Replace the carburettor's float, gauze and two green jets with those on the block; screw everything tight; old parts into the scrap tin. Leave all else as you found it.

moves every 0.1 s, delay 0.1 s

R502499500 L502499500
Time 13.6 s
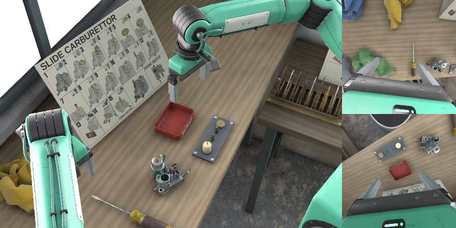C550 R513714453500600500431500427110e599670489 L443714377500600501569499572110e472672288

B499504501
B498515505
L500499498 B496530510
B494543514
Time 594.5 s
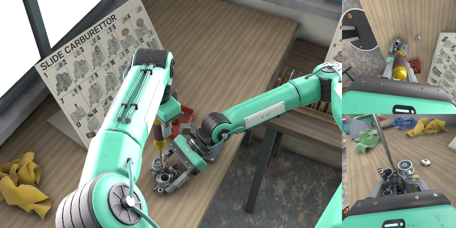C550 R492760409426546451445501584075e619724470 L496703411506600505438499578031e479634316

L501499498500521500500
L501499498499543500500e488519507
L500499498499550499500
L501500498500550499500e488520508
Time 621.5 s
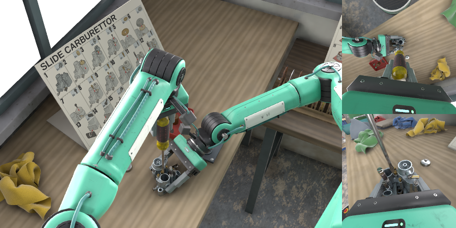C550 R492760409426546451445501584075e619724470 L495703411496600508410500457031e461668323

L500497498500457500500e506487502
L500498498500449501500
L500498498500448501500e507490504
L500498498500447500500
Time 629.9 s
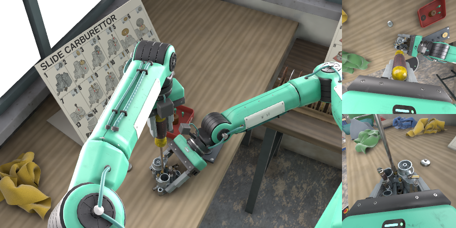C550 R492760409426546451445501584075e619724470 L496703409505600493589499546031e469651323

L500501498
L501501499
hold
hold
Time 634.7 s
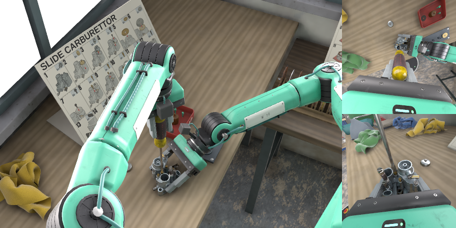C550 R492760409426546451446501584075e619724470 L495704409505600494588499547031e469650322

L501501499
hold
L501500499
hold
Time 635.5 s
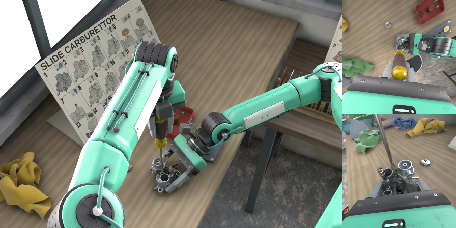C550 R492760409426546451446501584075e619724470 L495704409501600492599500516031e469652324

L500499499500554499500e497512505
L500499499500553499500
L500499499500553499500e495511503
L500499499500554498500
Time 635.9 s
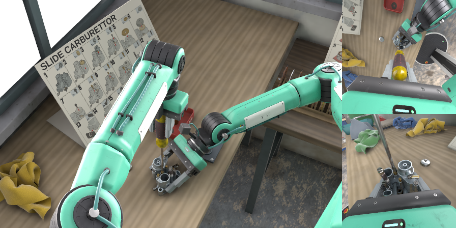C550 R492760409426546451446501584075e619724470 L495704410494600493580501440031e468656326

L500499499499554498500e494512500
L501500499499554498500
L501499499499553498500e494512499
L502499499499554498500
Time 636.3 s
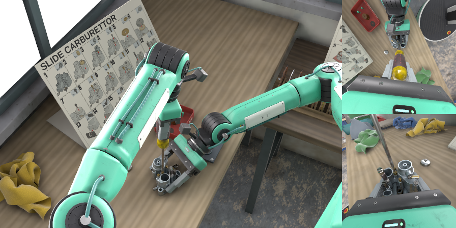C550 R492760409426546451445501584075e619724470 L495704410490600500512501401031e465661325

L502499498498554498500e493513498
L501500498498554499500
L501500498498553499500e494513499
L501500498498553500500
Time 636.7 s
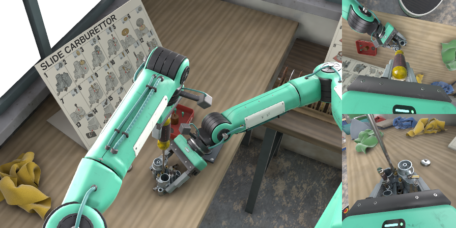C550 R492760409426546451445501584075e619724470 L495704411493600507436501423031e462666323

L501499498498549500500
L500496498499528500500
L500493498499501500500e502495500
L500494497499475500500e505489502
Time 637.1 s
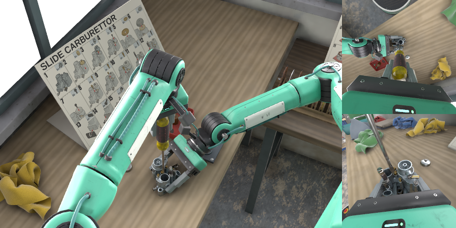C550 R492760409426546451445501584075e619724470 L495703410496600508411500455031e461668323

L500497498499457501500e507488504
L499498498500449501500
L500498498501448500500e507489504
L500499498501447500500
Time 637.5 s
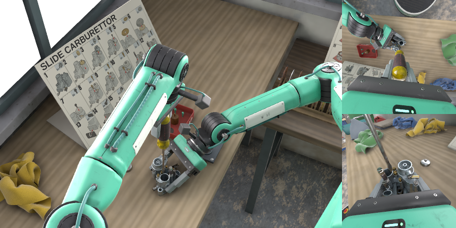C550 R492760409426546451446501584075e619724470 L495702410492600503462500408031e463663324

L500498498500447500500e507491505
L500499497500448500500
L501498497500448501500e507490503
L501500497500447501500
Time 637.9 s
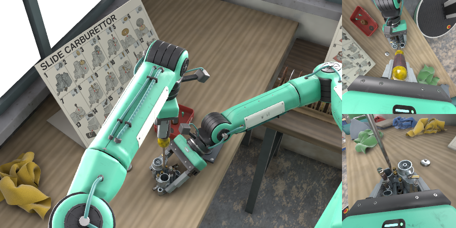C550 R492760409426546451446501584075e619724470 L495702410492600496539500408031e466659325

L501499498500448500500e506492502
L501500498501448500500
L501499498501447500500e504492500
L502499498500447500500
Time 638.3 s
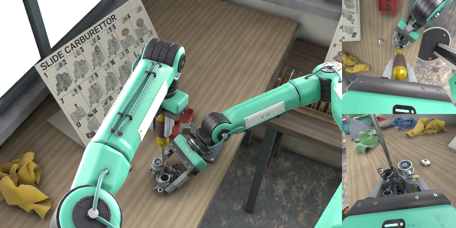C550 R492760409426546451446501584075e619724470 L495703410497600492593500463031e468655325

L502500498500448500500e504492499
L501501499500448500500
L501499499501451500500e502492496
L501500499501469500500
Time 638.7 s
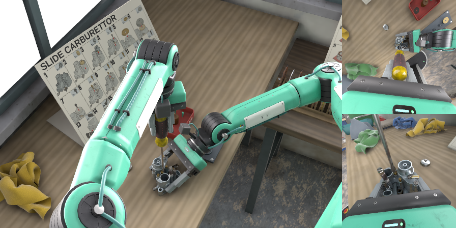C550 R492760409426546451446501584075e619724470 L496703410504600492593499538031e470651324

L500500498
hold
L499500497500500500500
L498500496
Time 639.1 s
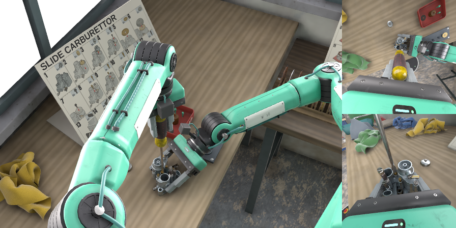C550 R492760409426546451446501584075e619724470 L496703410505600493589499546031e469650323

L498500496
L500501498
L501501499
L502500499
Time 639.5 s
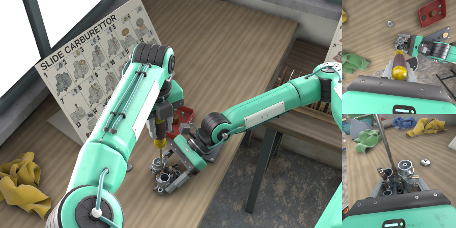C550 R492760409426546451446501584075e619724470 L495704409505600493589499546031e469651323

hold
hold
hold
L500500499500512500500
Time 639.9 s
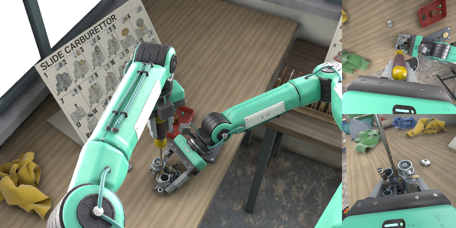C550 R492760409426546451446501584075e619724470 L496704409504600493589499546031e469651323

L500499499499524500500
L500499499500528500500e500506506
L500499498500527499500
L500499498500523499500
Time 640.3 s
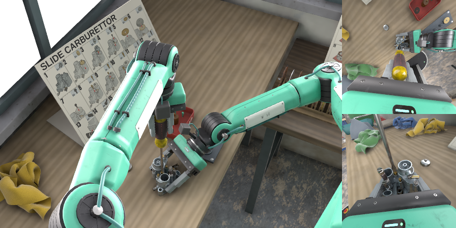C550 R492760409426546451446501584075e619724470 L495704409501600491599500510031e469653324

L500499499500517499500
L501499499500514499500
L501499499500514499500
L501499498500514499500e500502501
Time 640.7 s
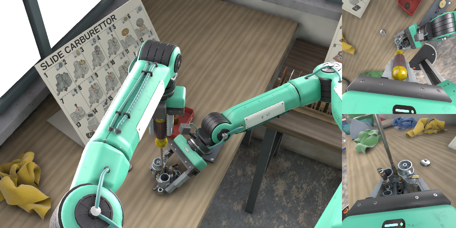C550 R492760409426546451446501584075e619724470 L495704409498600491599500486031e469655325

L501499498501513499500
L501499498500513499500
L500499499500514499500
L500499499500514499500
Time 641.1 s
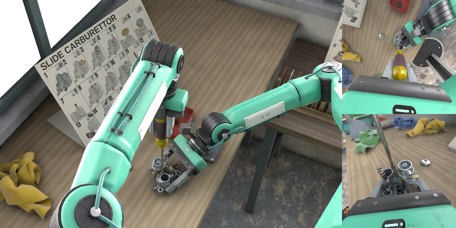C550 R492760409426546451445501584075e619724470 L495704409496600491594501466031e468655325

L501499499500513499500
L501499499500513499500
L501499499500514498500
L500499498500514498500e498503500
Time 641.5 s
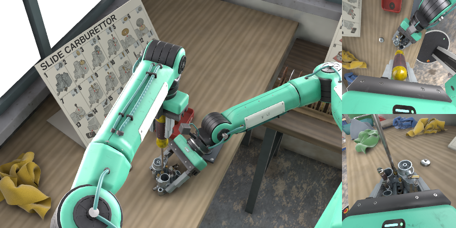C550 R492760409426546451446501584075e619724470 L495704410494600492585501447031e468656326

L501499498500514498500
L501499498500513498500
L501499498500514498500
L501499498500514498500
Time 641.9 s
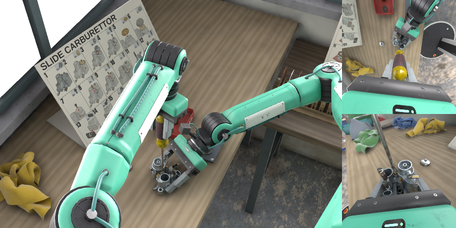C550 R492760409426546452446501584075e619724470 L495704410493600494573501431031e467657326

L502499499500513498500
L502499499500510498500
L502499499500507498500
L501499498500506498500
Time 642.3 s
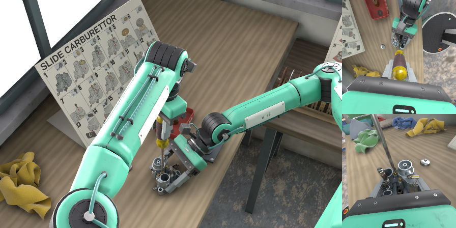C550 R492760409426546452446501584075e619724470 L495704410492600495562501422031e467658326

L501499498500506498500
L501499498499505498500
L502499499499505498500
L502499499499505498500
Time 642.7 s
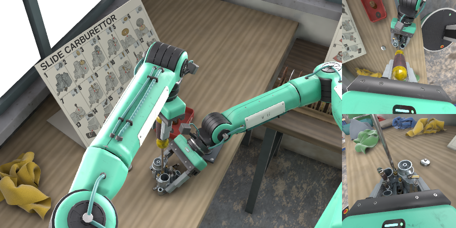C550 R492760409426546452446501584075e619724470 L495704410492600495556501417031e466659326

L502499498499505498500e500501501
L502499498500505498500
L502499498500506498500
R500499499500500500500 L500499498500500500500
